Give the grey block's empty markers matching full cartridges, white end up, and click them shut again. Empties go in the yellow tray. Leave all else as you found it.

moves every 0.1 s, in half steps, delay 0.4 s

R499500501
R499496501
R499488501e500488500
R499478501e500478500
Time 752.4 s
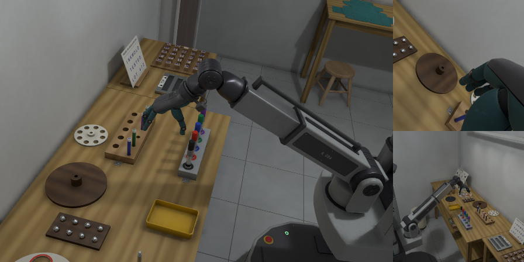C539 R500688483500600500400500502093t515490622i521603619m504605623r487605619l472601598e549650488

R500468503e500468500
R500458503e500458500
R499450501e500450500
R499448501e500448500
R499454501e500454500
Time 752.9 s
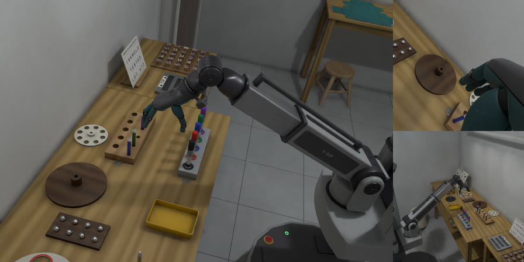C539 R500684483500600500400500502093t515490622i521603619m504605623r487605619l472601598e549648488

R499462501e499460501
R499458501e500458500
R499458501e500458500
R499462501e500462500
R499468501e499466501
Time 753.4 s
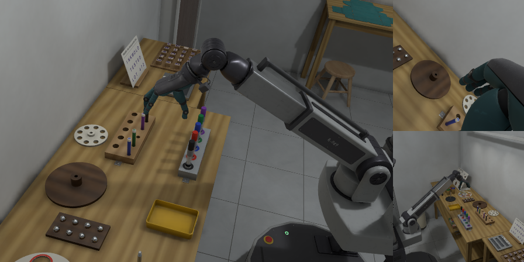C539 R500670483500600500400500502093t515490622i521603619m504605623r487605619l472601598e549633488

R500464503e500464500
R500458503e500456500
R499456501e500456500
R499458501e500458500
R499462501e500462500
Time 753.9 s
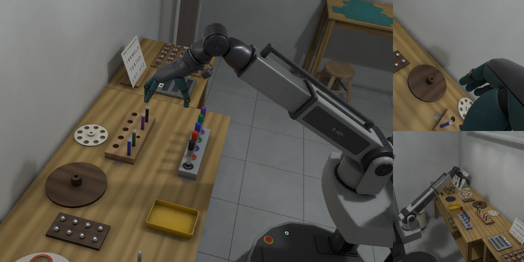C539 R500660483500600500400500502093t515490622i521603619m504605623r487605619l472601598e549622488

R499464501e500464500
R497466503e500464500
R497464503e500462503
R500462503e500462500
R500464503e503462500
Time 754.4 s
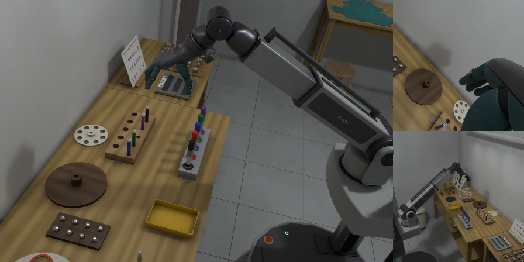C539 R500650483500600500400500502093t515490622i521603619m504605623r487605619l472601598e549613488

R499474501e500472500
R499486501
hold
hold
hold
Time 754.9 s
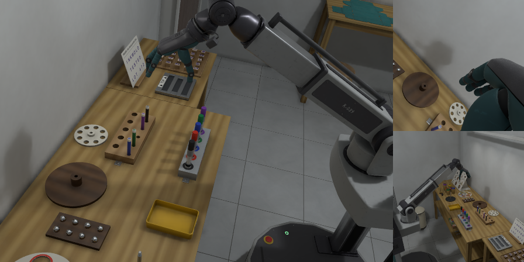C539 R500640483500600500400500502093t515490622i521603619m504605623r487605619l472601598e549602488

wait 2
Rr500499500
Ri501500500m501500500r500485503l500495503
Ri502500500r500456498l502473507
Ri502500500m502500500r503436474l506447497
Rr504446459l509442475
Rr503473467l508461467
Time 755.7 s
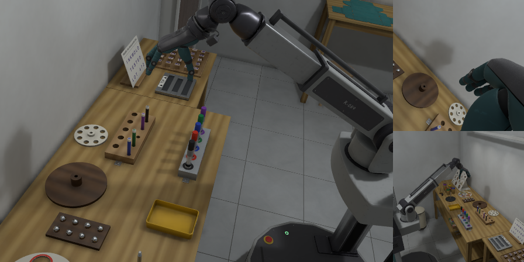C539 R500639483500600500400500502093t515490622i521603619m504605623r487604620l472601599e550601488

Rr501492481l504485477
Rr500499494l502496489
R497502503t500502500i500499500m500499500r501499495l502499495
R500520508500494497500t500505500i500496501m500495500
R504540516501488496500t500508500i500493502m500492500r500499498
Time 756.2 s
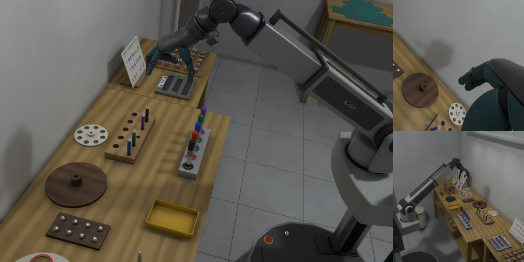C539 R500639483500600500400500502093t515490622i523603619m506605623r491533585l480535578e550601488

R510564524501484496500t500510500i500491503m500490500
R515580530503480494500t500510500i500491503m500489500
R518588533502476493500t500511500i500491502m500489500
R519590534500474494500t500511500i500491501m500489500
R524590533500474497500t500509500i500491500m500489500
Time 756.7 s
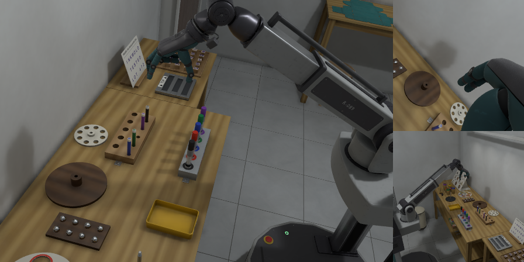C539 R501645485502600501400502496087t515497622i523598621m506599623r491531579l482533571e550608492

R528590534500476497500t500507500i500490500m500490500
R531588534500476497500t500505500i500496500m500495500
R534586532499476499500t500505500i500496500m500496500
R536584532496476501500t500499500i500497500m500496500r500500499
R541584533497476503500t501519495i499486498m500486496r500499496l501499498
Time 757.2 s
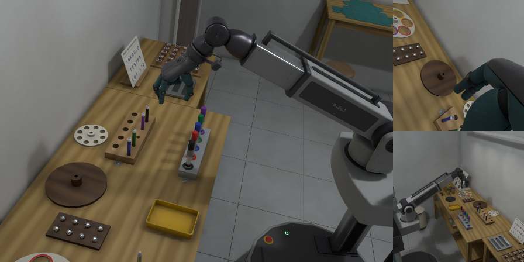C539 R507669493505600503404506474055t515512622i523583623m506581623r491531579l482533570e554628503

R542580532497476503500t500498500i500499500m501500500r500500499l501500500
R542576526496478504500t500498500i501502500l500500501
R535560522497484506500t499494502m500507502
R525540514499490504500
R513522507499494501500
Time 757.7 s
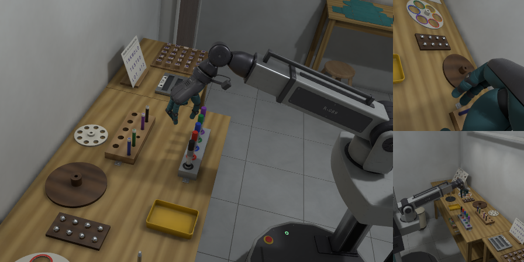C539 R517693502504600502412504453030t516525621i523571622m506569621r491531577l482532569e563649515

hold
hold
hold
hold
hold
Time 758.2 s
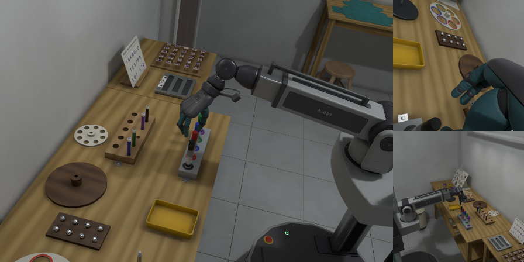C539 R524704506500600500418500443042t515519622i524576623m506576623r491531578l481532570e569658520

R499500501
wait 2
R500520503
R503542503
R506558503
R507566504
R507566504
R506560503
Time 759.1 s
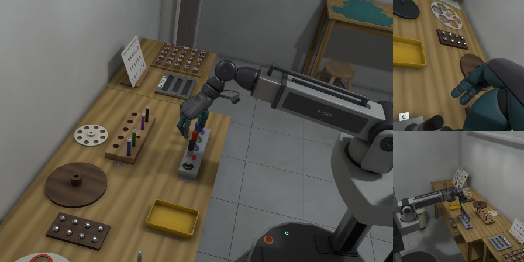C539 R524709506500600500418500443042t515519622i524576623m506576623r491531578l481532570e569661520

R501546501
R499532501
R500516500
R500506500
hold
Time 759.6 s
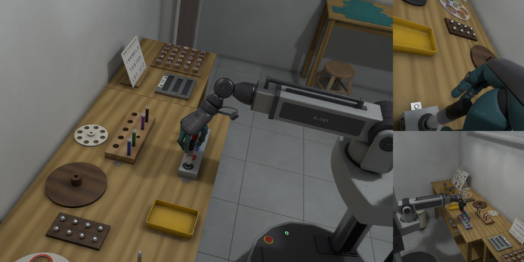C539 R526725507500600500418500443042t515519622i524576623m506576623r491531578l481532570e571674520

Rt500503499i500499500m500497499
Rt500507499i500496500m500494499
Rt500510500i500492500m500491500
Rt500511500i500490500m500490500
Rt500510500i500489500m500490500
Rt500503500i500495500m500498500
Rt500503500i500496500m500502500
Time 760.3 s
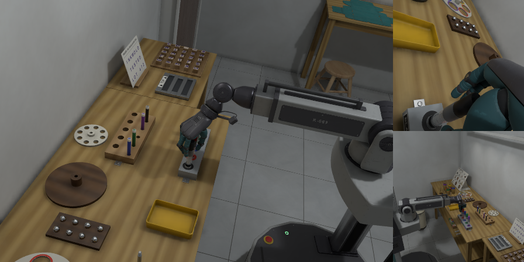C539 R526727507500600500418500443034t515524622i524573623m506571622r491531578l481532570e571676520

Rt501504498i499498499m500496498
Rt502515494i498493498m500489496r500499496l501500497
Rt502518492i498491497m499488496l502499496
Rt502517493r500499496
R499494501i499491498r500499496l502500496
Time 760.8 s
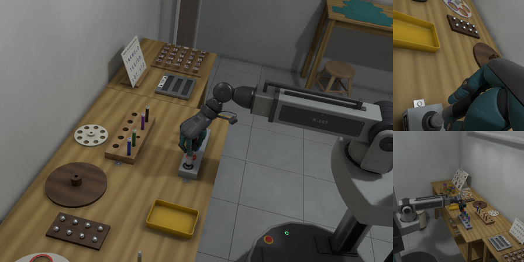C539 R526727507500600500418500443016t515533622i524563623m506565623r491531578l481532570e571676520

R499488501r500499496l502500496
R499484501t502518493i499490498r500499496l501500496
R499484501t501516494i498491498r500499496l501499496
Rr500499496l500499496
Rr500499496
R500500500r500500496l500500498
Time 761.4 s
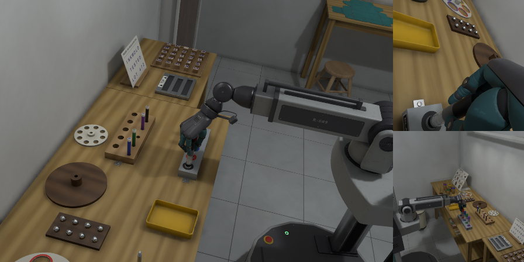C539 R526726507500600500418500443014t515534621i524563623m505563623r491530573l483531564e571675520

Rr500500496l501501498
R499496501
R499476501
R499458496r500500497
R495464474500504500500
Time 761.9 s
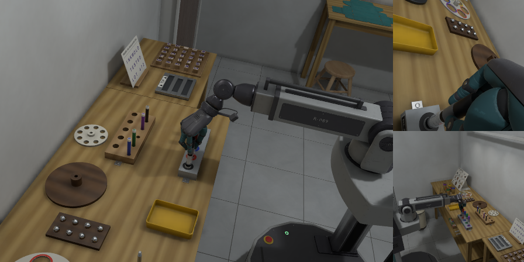C539 R526724507500600500418500443014t515534621i523563623m505563623r492529566l483531557e571673520

R489484452500510500500
R487518432500514500500
R486548419500514500500
R487568418500514500500t500517493i499490497l500500501
R488576428499512501500t501520492i499489497m500488496
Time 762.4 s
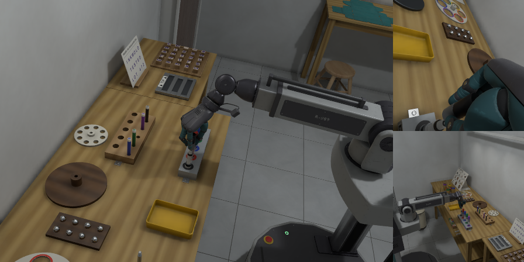C539 R525717501500600500416500446014t515534621i523563623m505563623r492528564l483531556e571668515

R491586453499508501500t501522490i498488496m500487494
R495592480t502523490i498488497m500486494
R497576494500502500500
R500554500
R500534503
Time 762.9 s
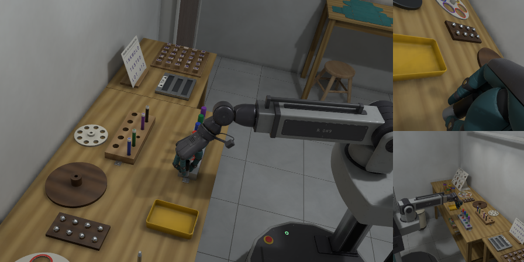C539 R522735482500600500410500456013t514534621i524562623m505563623r492528564l483531556e570682498

R500522503t502518493i498491498m500490496
R499510501t501506498i499497500m500496499r500500499
Rt501500500i500501500m500501500r500500501l501500500
Rt501500500r499500500l500500499
Rt500500499i500501500r500500499l499500500
